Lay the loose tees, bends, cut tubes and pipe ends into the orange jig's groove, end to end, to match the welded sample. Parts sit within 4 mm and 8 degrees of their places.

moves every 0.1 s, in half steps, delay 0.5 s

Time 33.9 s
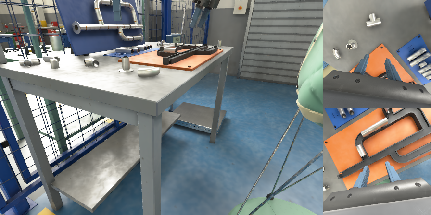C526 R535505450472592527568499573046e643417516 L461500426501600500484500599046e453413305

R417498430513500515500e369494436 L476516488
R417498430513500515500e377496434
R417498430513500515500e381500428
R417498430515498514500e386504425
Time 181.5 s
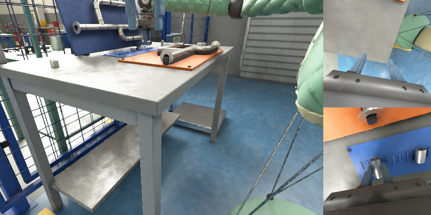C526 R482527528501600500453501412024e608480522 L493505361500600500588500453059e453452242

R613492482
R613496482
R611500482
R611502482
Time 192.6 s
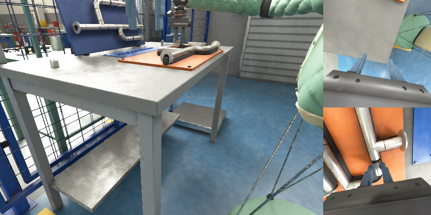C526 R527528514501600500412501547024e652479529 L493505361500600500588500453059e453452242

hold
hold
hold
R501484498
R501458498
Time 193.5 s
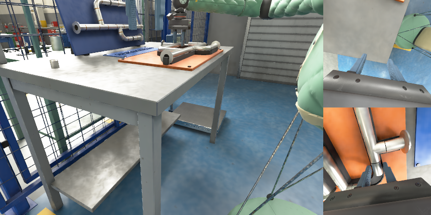C526 R527530514501600500412501547034e652480528 L493505361500600500588500453059e453452242

R515478610500554500500e498488499
R517488614502556499500
R519496615502556501500
R520502617502558501500
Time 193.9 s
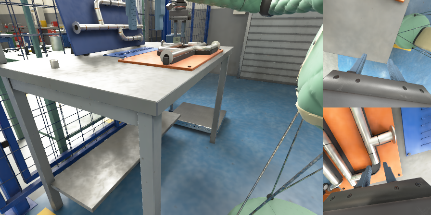C526 R527516519501600500418500558034e652476529 L493505361500600500588500453059e453452242

R518518613502558499500
R516536604502556499500
R512548584502548499500
R508554550502530501500
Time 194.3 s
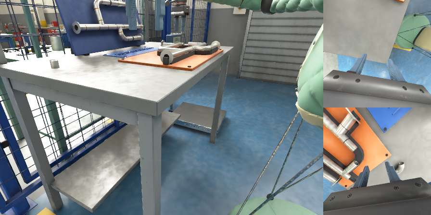C526 R529512543501600500447501585046e654473529 L493505361500600500588500453059e453452242

R504544520502514501500
R501520504502506501500
R499500498
hold
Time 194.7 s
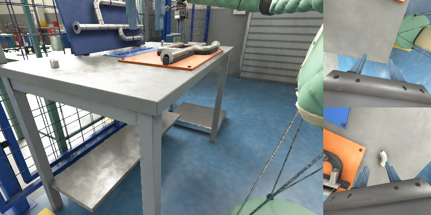C526 R533519568501600499489501599046e652476529 L493505362500600500588500453059e453452242

hold
hold
hold
R498496494
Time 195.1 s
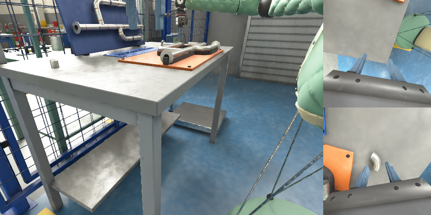C526 R533525571500600500496500600046e652478529 L493505362500600500588500453059e453452242

hold
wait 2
R501512498500496500500
R504528499500492500500
R504538499500492500500e488508501
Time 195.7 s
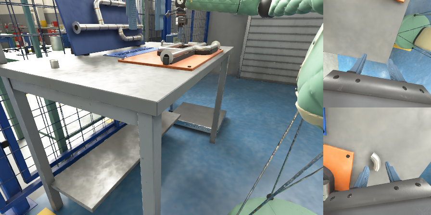C526 R533525571500600500496500600046e652478529 L493505362500600500588500453059e453452242

R502536499e487510500 Le497500505
R501526498
R501514498
R501508498
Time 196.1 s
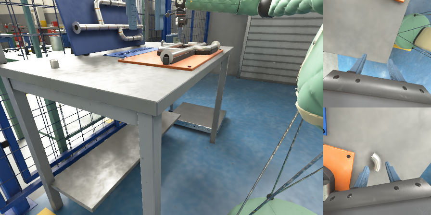C526 R533526571500600500495500600046e652479529 L493505361500600500588500453059e453452242

hold
R499496496500500500460
R501496498500500500460
R501496498500500500460
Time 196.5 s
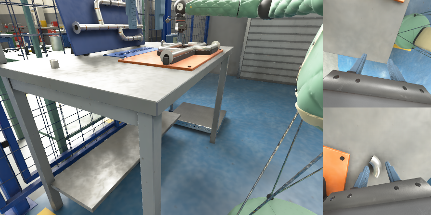C526 R533534571500600500491500600046e653480528 L493504362500600500588500453059e453452242

R501496498500500500466
hold
hold
hold
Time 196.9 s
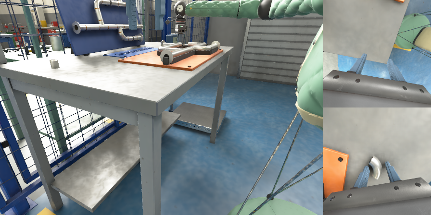C526 R533535571500600500491500600046e653481528 L493505361500600500588500453059e453452242

hold
R501474498
R501448496
R500422485500496500500
R500412471500492500500
R499418446502490499500
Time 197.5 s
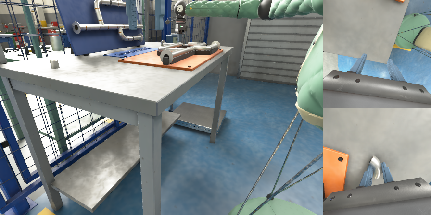C526 R533535571500600500491500600026e653481528 L493505361500600500588500453059e453452242

R499434423500490500500
R500458406499488498500
R500476400499488498500
R499490396498488501500e499498498
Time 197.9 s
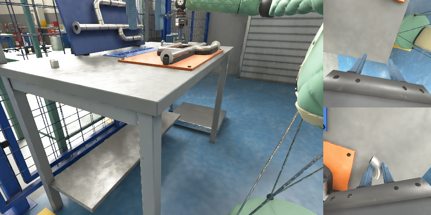C526 R533522568500600500489500599026e653477529 L493505362500600500588500453059e453452242

R499500396498490501500e500498500
R501512396498490501500
R501524402499488498500
R501534431
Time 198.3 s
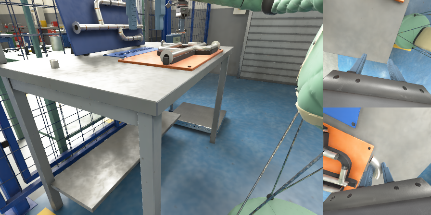C526 R533513553501600501481499598026e656474528 L493505361500600500588500453059e453452242

R500538458498496501500
R501526481
hold
hold
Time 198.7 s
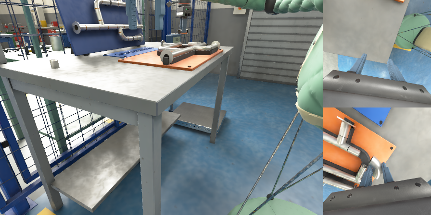C526 R534514532500600501474499596026e659474528 L493505361500600500588500453059e453452242

hold
hold
R502510499
R504526499500498500500
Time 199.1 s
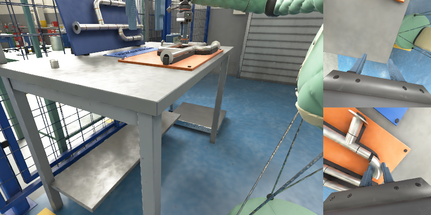C526 R534521524501600500471500596026e659477528 L493505362500600500588500453059e453452242

R504532493
R505530488
R505524488
R504516491
R500508494
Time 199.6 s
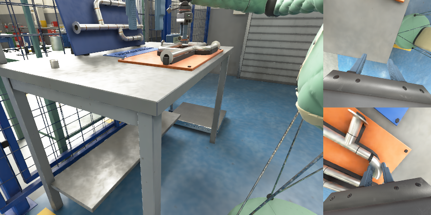C526 R534522524501600500471500596026e659477528 L493505361500600500588500453059e453452242

hold
hold
R502498499
R502498499500500500510
